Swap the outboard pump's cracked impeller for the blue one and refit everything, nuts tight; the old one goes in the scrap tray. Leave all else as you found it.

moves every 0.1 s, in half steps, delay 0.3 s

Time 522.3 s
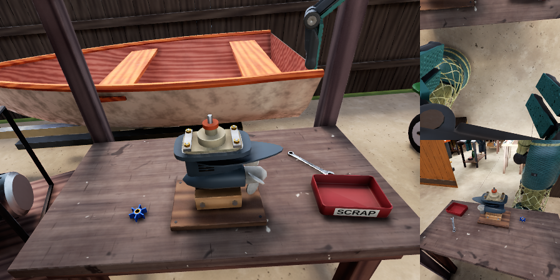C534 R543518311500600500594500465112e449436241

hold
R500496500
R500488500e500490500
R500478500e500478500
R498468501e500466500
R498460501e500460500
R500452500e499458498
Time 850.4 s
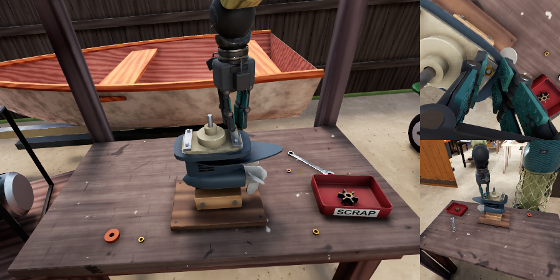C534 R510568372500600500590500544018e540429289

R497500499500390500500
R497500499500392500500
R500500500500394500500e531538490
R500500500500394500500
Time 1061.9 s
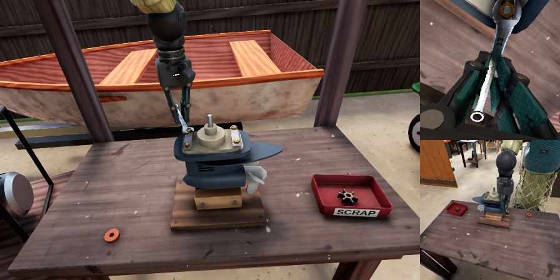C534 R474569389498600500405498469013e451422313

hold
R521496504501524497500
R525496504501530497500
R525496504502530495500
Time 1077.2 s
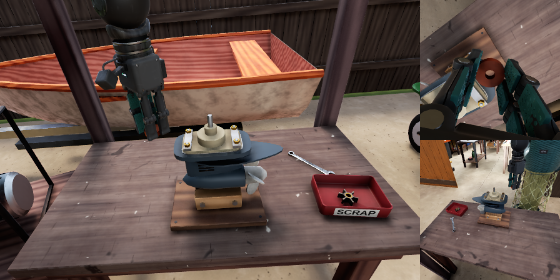C534 R467556355500600500434500575032e536425289

R573496524502508499500
R548498517501506497500
R521498509
R504498503
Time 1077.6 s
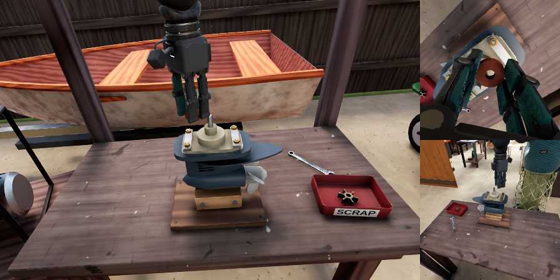C534 R489552362499600500443500582032e547429281

R500500500500500500500
R500500500
R500502500
R497516499
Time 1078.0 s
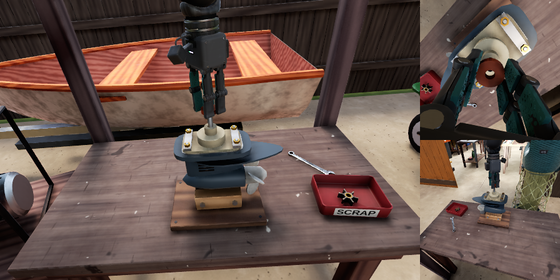C534 R495552365501600500446500584032e549429279

R497530499
R497524499
hold
hold
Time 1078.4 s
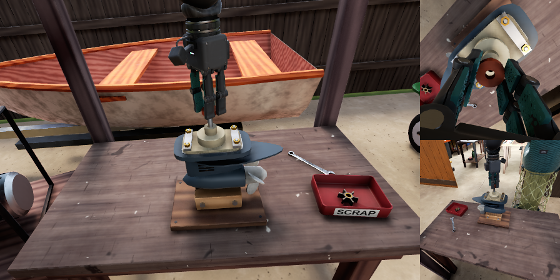C534 R496554364500600500446500584032e549430280

hold
R499514498
R499526498
R500532500
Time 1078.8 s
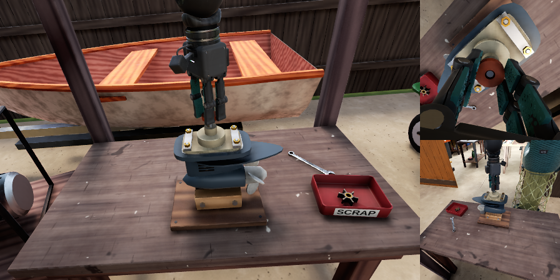C534 R495556365500600501446500584032e549431281

R500534500e505520513
R499532498
R499530498
R499532498
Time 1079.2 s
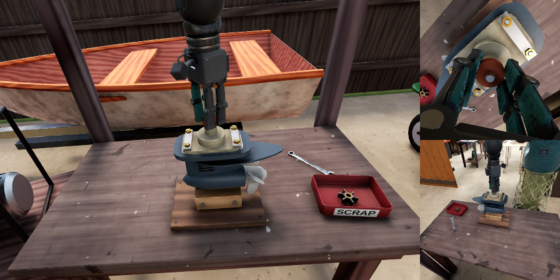C534 R495560365500600500446500584032e548432283

hold
hold
R499516498
R499504498498500501515
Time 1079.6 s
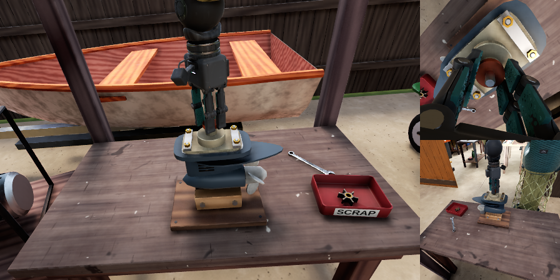C534 R495562365501600501446499584032e548434284

R499502498
hold
hold
hold
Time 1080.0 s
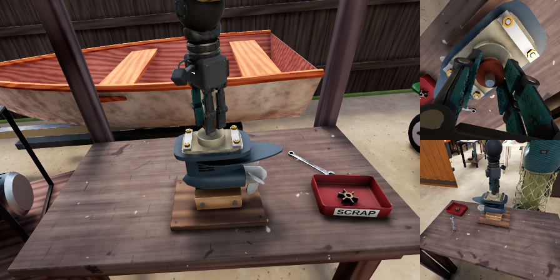C534 R495562365500600501446500584033e548433283

hold
hold
R500488500
R500478500
R498466501
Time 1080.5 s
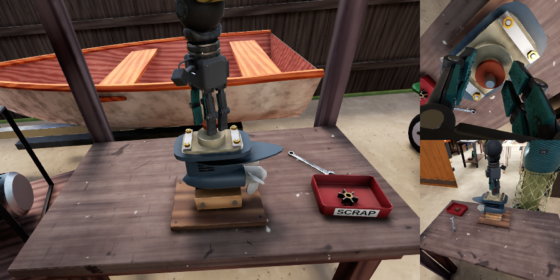C534 R495562364500600500446500584047e548434284

R497456499500500500540
R498440497500500500540e507480471
R497428490500500500540e509476463
R495420475e508468452
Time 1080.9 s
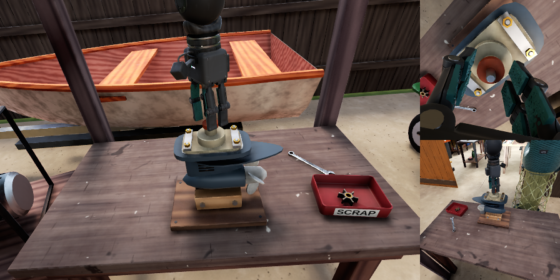C534 R495558364500600500446500584047e549432282

R491424459e508466445
R485442444e510470444
R484462438e510476449
R489482447
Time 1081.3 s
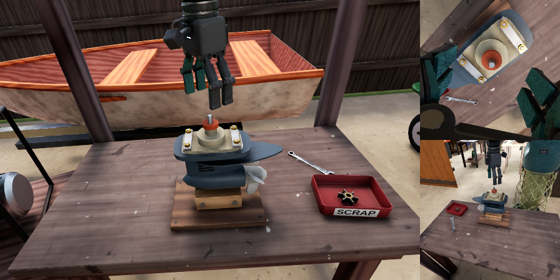C534 R495543362500600501446499584090e550426273

R493494463
R495500482
hold
hold
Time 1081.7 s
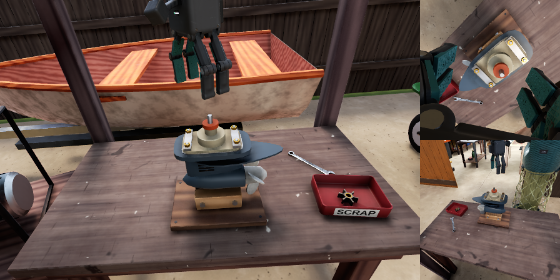C534 R492534350500600501446499584090e553420262

hold
hold
hold
hold
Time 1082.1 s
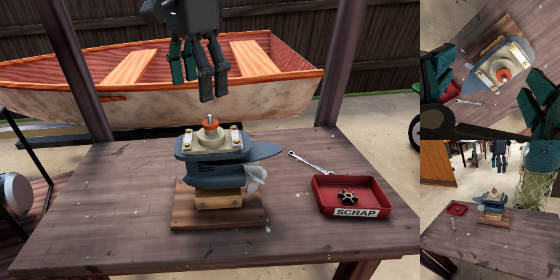C534 R492534348500600501446500584090e553420261

hold
hold
hold
hold
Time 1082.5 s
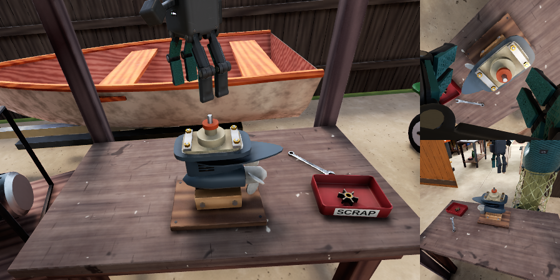C534 R492534347500600500446500584090e553420261

hold
hold
hold
hold
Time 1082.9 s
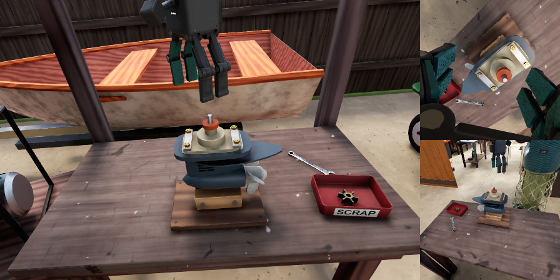C534 R492534347500600500446500584090e553420261

done
